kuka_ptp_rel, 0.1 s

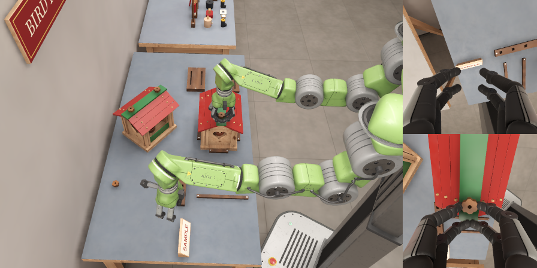R joints -20 24 46 35 132 132 -63, 591 -9 229, 0 0 -100, -81 -58 1, 20, tips 19 -18 146, 18 18 146, -18 5 142, -18 -6 142. L joints 30 11 71 21 47 -129 121, 528 452 251, 0 0 -100, 24 -97 0, 34, tips 18 25 146, 18 -25 147, -18 -25 147, -18 25 147. Torso joints 836. Base. Camera 199 816 1254, 32 -54 -78, -85 -53 1

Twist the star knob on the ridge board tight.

R: PTP_REL {A1 0.03, A2 1.80, A3 -2.98, A4 1.33, A5 -0.20, A6 0.34, A7 12.14}
R: GRIP(4.9)
R: SET_index({index_x 0.0, index_y 1.0, index_z 1.0})
R: SET_ring({ring_x 0.0, ring_y -1.0, ring_z 1.0})
L: GRIP(34.4)
